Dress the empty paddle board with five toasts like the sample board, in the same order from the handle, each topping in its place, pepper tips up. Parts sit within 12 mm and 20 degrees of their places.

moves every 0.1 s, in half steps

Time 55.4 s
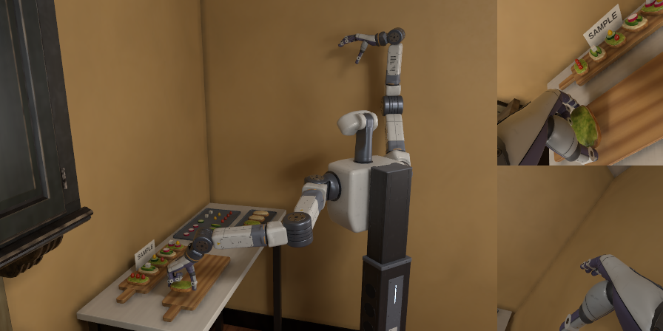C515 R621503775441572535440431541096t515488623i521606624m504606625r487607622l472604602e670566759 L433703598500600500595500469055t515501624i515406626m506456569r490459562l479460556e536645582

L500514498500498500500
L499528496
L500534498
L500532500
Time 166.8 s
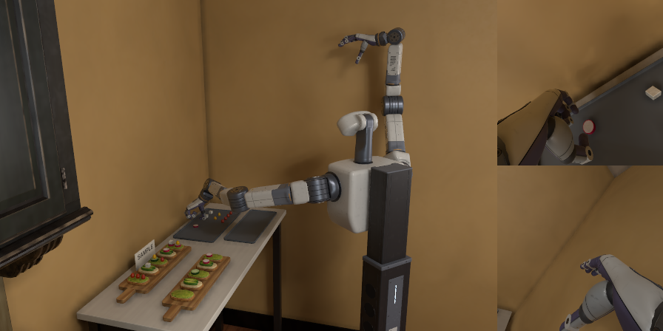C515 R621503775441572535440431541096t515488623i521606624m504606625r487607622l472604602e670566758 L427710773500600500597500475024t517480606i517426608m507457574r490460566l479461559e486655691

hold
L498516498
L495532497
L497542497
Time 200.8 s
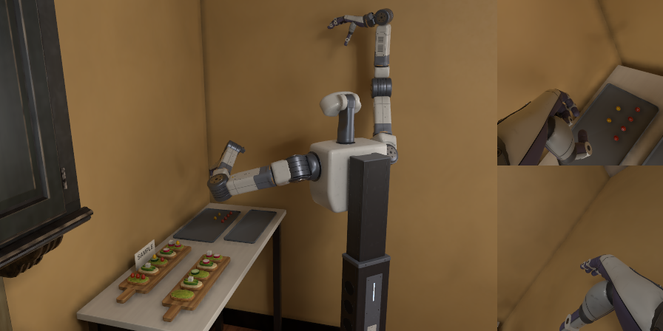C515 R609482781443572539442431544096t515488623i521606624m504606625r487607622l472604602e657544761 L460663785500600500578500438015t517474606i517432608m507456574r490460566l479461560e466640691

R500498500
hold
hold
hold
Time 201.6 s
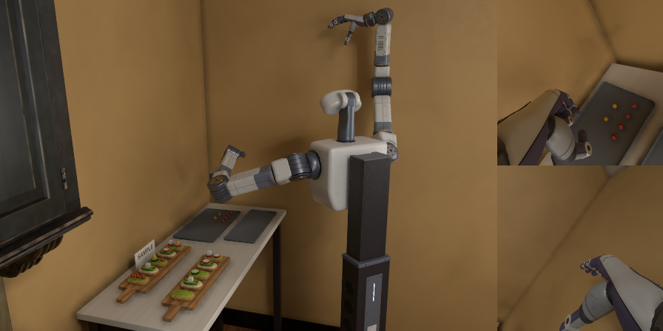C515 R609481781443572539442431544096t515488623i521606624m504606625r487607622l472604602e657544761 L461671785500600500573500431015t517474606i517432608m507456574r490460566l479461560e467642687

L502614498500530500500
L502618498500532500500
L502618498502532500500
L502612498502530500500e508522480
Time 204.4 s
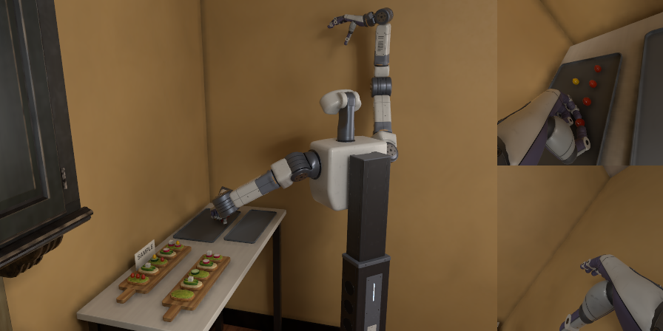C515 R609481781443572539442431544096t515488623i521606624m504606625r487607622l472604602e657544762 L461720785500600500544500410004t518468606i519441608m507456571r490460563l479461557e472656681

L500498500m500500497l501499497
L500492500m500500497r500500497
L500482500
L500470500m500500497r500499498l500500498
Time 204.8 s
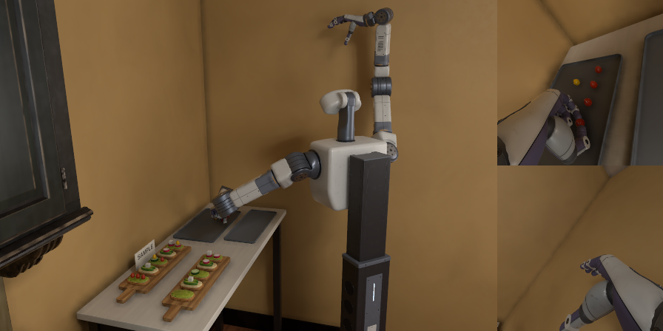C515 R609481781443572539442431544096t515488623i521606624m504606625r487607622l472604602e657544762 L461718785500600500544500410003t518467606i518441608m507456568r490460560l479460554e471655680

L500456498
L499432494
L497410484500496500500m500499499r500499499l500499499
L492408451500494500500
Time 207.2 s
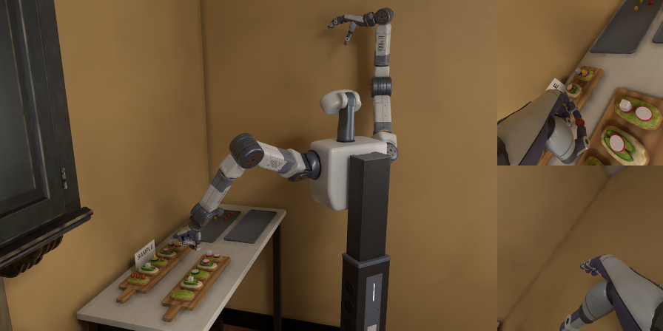C515 R609481781443572539442431544096t515488623i521606624m504606625r487607622l472604602e657544762 L436695651500600501568501427003t518467606i518441608m507455565r490458558l479459552e496583610

L475502362498492500500
L475504362498490500500
L475510362498490500500
L476520366500492500500t499499499i501505497
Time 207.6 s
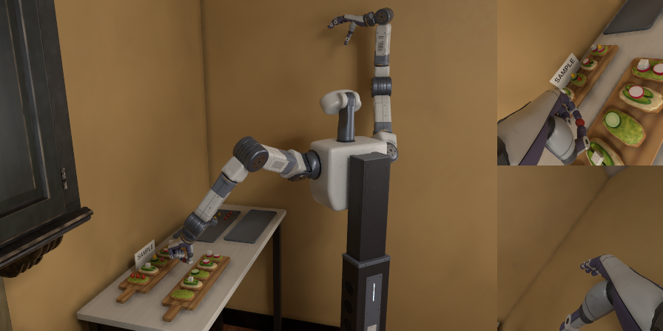C515 R609481781443572539442431544096t515488623i521606624m504606625r487607622l472604602e657544762 L431696623500600500573500431003t518467606i518441608m507455565r490458558l479459552e498586607

L478530376500492500500
L480536394
L485534417498494500500
L490522455
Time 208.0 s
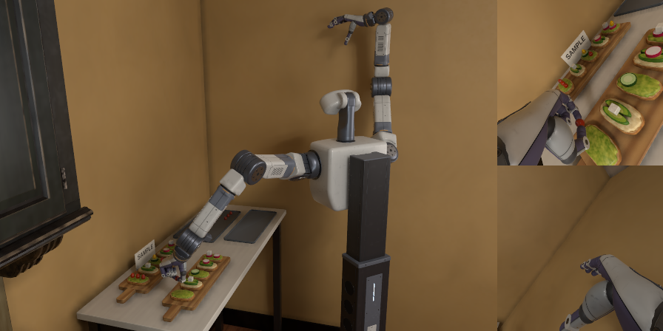C515 R609481781443572539442431544096t515488623i521606624m504606625r487607622l472604602e657544762 L427703601500600501575501434004t517467606i519442608m507455565r490458558l479459552e496597605

L497508484
hold
hold
L500500500
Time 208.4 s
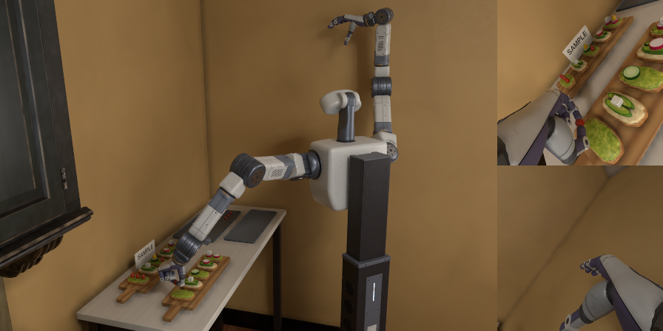C515 R609481781443572539442431544096t515488623i521606624m504606625r487607622l472604602e657544762 L427704599500600500576500435004t517467606i519442608m507455565r490458558l479459552e495599605

L500508498
L500520498
L500528498
L500530498
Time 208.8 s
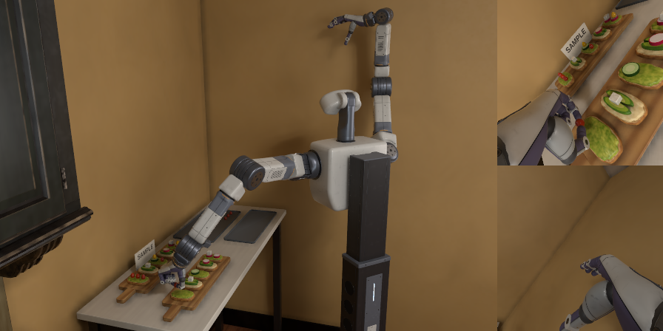C515 R609481781443572539442431544096t515488623i521606624m504606625r487607622l472604602e657544762 L427706599500600500576500435004t517467606i519442608m507455565r490458558l479459552e495602604

L500526498
L500522500
L500514500t500499500i500503499
L500506500t499500500i500501500
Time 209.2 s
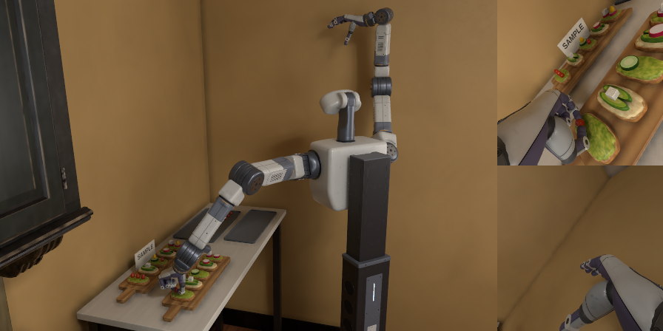C515 R609481781443572539442431544096t515488623i521606624m504606625r487607622l472604602e657544762 L427712599500600500576500435004t517467606i518441608m507455565r490458558l479459552e494605604

Lt500502501i500498500
Lt500504500i500496499
Lt500506499i499493499m500501502r500500502l500500502
Lm500501505r500500503l500500503
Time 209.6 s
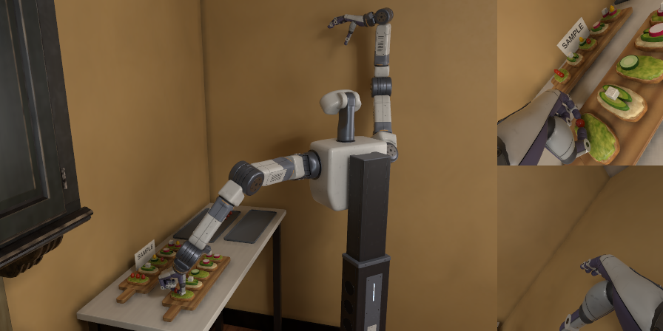C515 R609481781443572539442431544096t515488623i521606624m504606625r487607622l472604602e657544762 L427712599500600500576500435008t517470607i518438608m507455565r490458558l479459552e494606604

Lt500501500m500501507r500501504l500501503
Lm500500506r499500504l500500503
L500496500m500500504r500500502l500500502
L500488500i500501500r500500502l500500502
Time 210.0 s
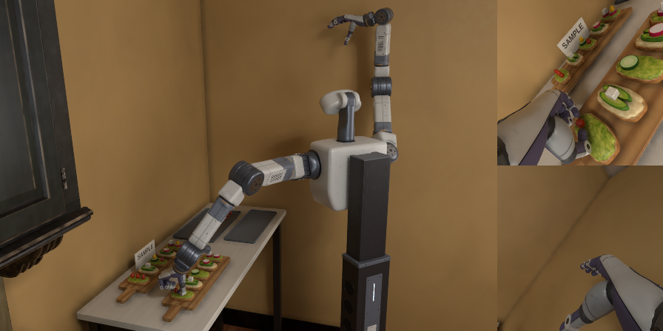C515 R609481781443572539442431544096t515488623i521606624m504606625r487607622l472604602e657544762 L427711599500600500576500435013t517473606i517433608m507456573r490458563l478459557e494605604

L500476500r500500502
L500464500
L502448512500498500500t500502500i500498500m499500501r500501501l500500501
L507432533500494500500r500501501
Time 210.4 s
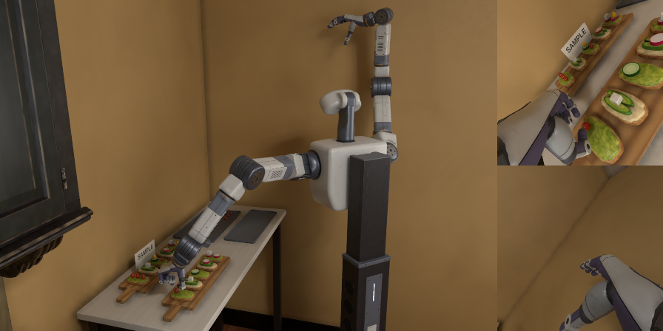C515 R609481781443572539442431544096t515488623i521606624m504606625r487607622l472604602e657544762 L427705600500600500576500435013t517473606i517434608m506456574r490458565l478460558e495599605

L514434567500490500500
L520456606500486500500r500501501l501501501
L526480633502484500500
L526494642502482500500
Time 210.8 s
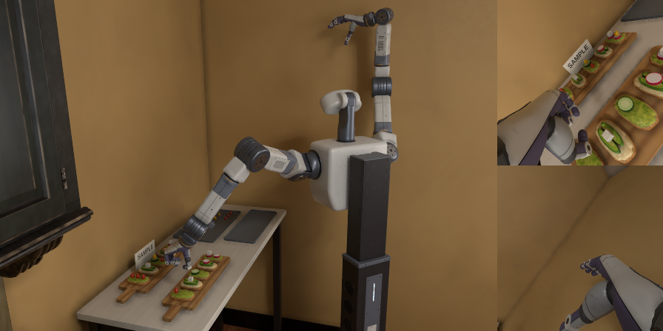C515 R609481781443572539442431544096t515488623i521606624m504606625r487607622l472604602e657544762 L430695618500600500582500442015t517474606i517432608m506456574r490460566l479461559e500584606

L526500644502482500500
L528502641500482500500
L528502641500482500500
L528500643500482500500e483538495
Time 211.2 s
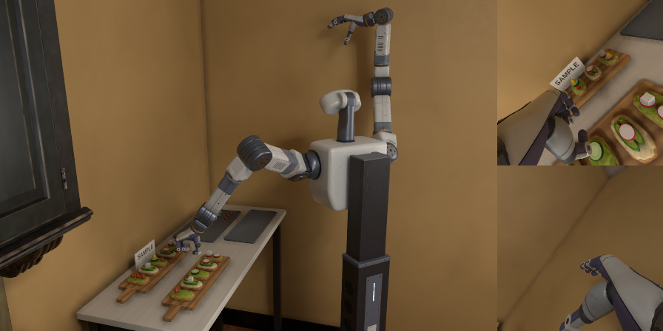C515 R609481781443573539442431544096t515488623i521606624m504606625r487607622l472604602e657544762 L435695643500600500588500452015t517474606i517432608m506456574r490460566l479461559e501585605

L528500641500482500500e468546503
L526500642500482500500e452556514
L526500642500482500500e438562527
L526500642500482500500e424566549
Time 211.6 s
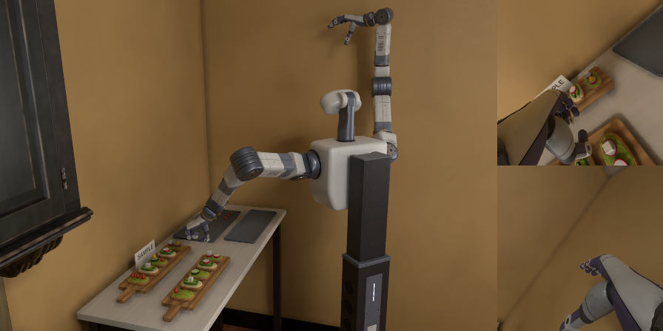C515 R609481781443573539442431544096t515488623i521606624m504606625r487607622l472604602e657544762 L442695675500600500594500465015t517474606i517432608m506456574r490460566l479461559e493595607

L526500642500482500500e416566565
L526500642500482500500
L526500640500482500500
L528502641500482500500
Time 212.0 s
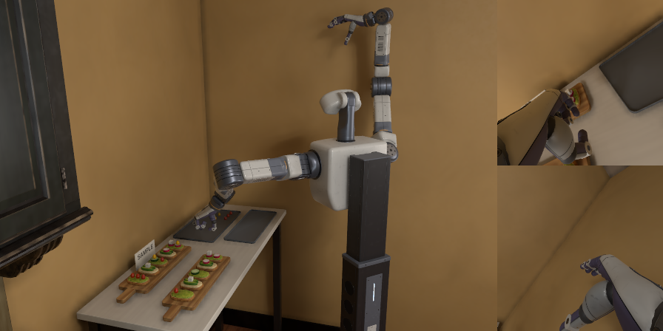C515 R609481781443572539442431544096t515488623i521606624m504606625r487607622l472604602e657544762 L447695704500600501597500477015t517474606i517432608m506456574r490460566l479461559e475608624

L528502641498480500500
L528500641498480500500
L528500643500482500500
L528500641500482500500
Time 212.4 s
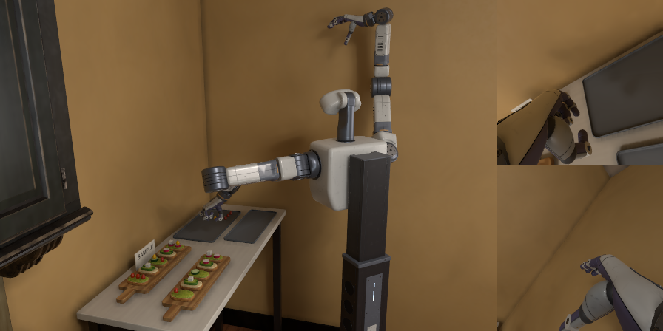C515 R609481781443573539442431544096t515488623i521606624m504606625r487607622l472604602e657544762 L453695732500600500600500490015t517474606i517432608m506456574r490460566l479461559e463620652

L528502641500482500500e484540657
L528506641500482500500
L527514639500482500500
L527528637500482500500
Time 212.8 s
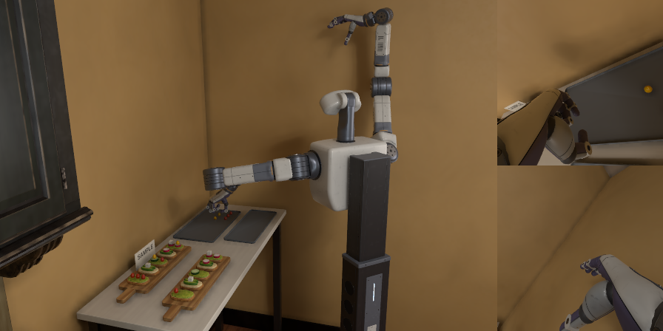C515 R609481781443573539442431544096t515488623i521606624m504606625r487607622l472604602e657544761 L458696760501600500600499503015t517474606i517432608m506456574r490460566l479461559e462628683

L527542635500482500500
L527554629500484502500
L524556615500486502500e565534625
L520548594500488502500
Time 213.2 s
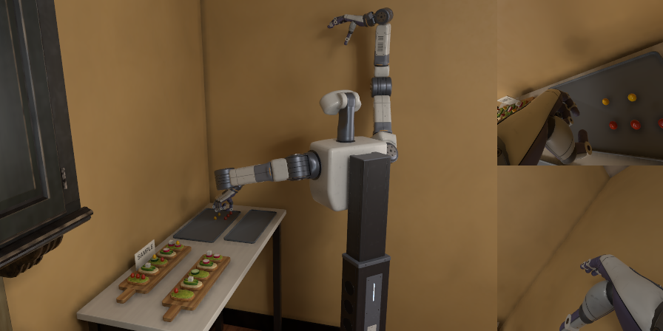C515 R609481781443573539442431544096t515488623i521606624m504606625r487607622l472604602e657544761 L463706786500600499599500515015t517474606i517432608m506456574r490460566l479461559e473636711

L512532565502490502500
L504516530
L499504506
hold
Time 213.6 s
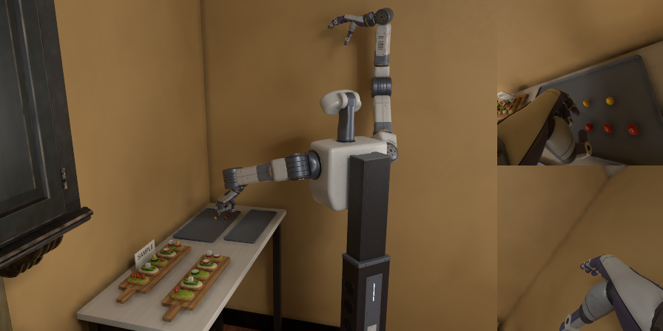C515 R609481781443573539442431544096t515488623i521606624m504606625r487607622l472604602e657544761 L465710795500600500598500519015t517474606i517432608m506456574r490460566l479461559e480639720

hold
L500518498
L500534498498500498500
L500542498
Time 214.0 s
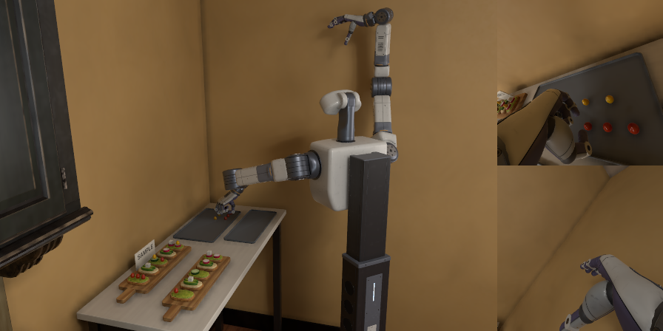C515 R609481781443572539442431544096t515488623i521606624m504606625r487607622l472604602e657544761 L465713794500600500598500519015t517474606i517432608m506456574r490460566l479461559e481641720

L500536498
L500530498
L500522498t500495500i500505500
L500512500
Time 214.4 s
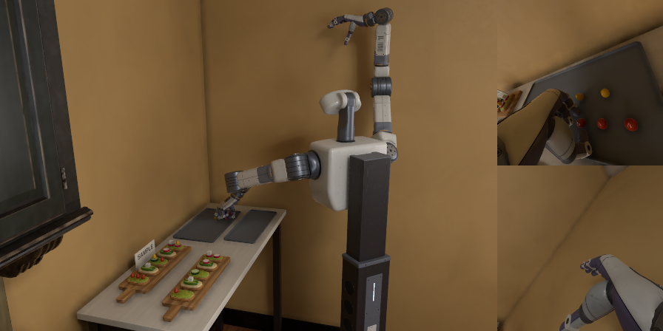C515 R609481781443572539442431544096t515488623i521606624m504606625r487607622l472604602e657544761 L465719794501600499598500519014t517473606i517433608m506456574r490460566l479461559e482644721

Li500505500
Lt500498500i500505500
Li501505500
Lt500498500i501505500
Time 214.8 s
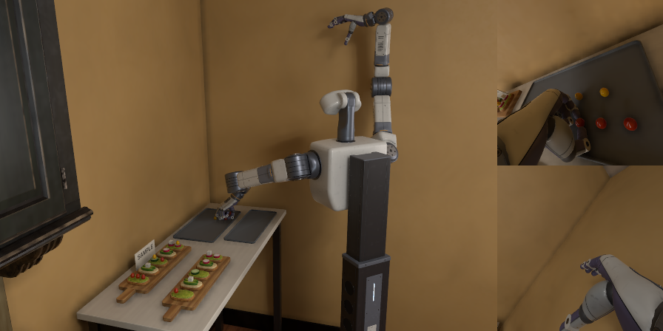C515 R609481781443572539442431544096t515488623i521606624m504606625r487607622l472604602e657544761 L465720794500600499598500519006t517469607i518439608m506457574r490460566l479461559e483644721

Lt500497500i500505500
Lt500500499i500501499
Lt501498498i501503498m500500497r500499498l500500498
Lt501497498r500500497
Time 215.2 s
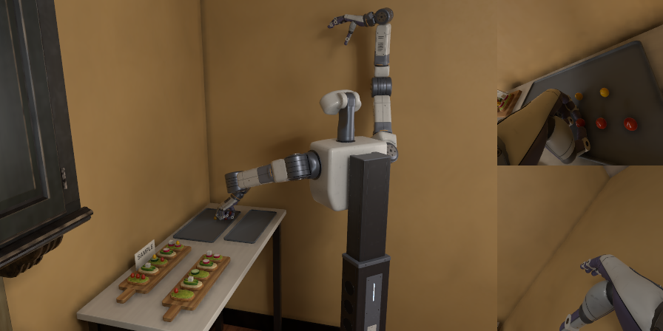C515 R609481781443572539442431544096t515488623i521606624m504606625r487607622l472604602e657544761 L465720794500600499598500519005t517469606i518441608m506457573r490460565l479461559e483644721

Lt501496498i501504498m501500497r500500497l501500497
Lt500497499m501500497r500500497
Li500505498m500500497r500500497l501499498
L500492500t500499500i500504499m500500497r500500497l500500498
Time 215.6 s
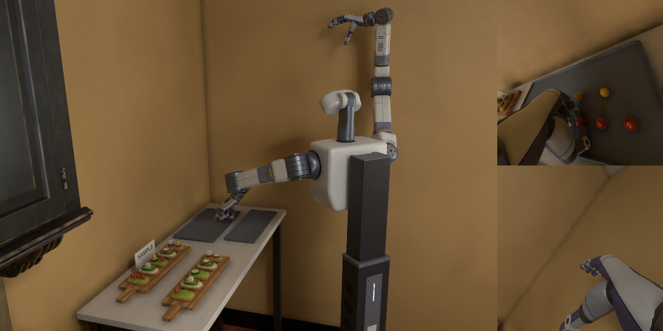C515 R609481781443572539442431544096t515488623i521606624m504606625r487607622l472604602e657544761 L465720794500600499598500519003t518467606i519441608m507456570r490460562l479461556e483644721

L500484500i500503499r500499498l500499498
L500470500
L500456500
L497430497500498500500l500500501e479462490
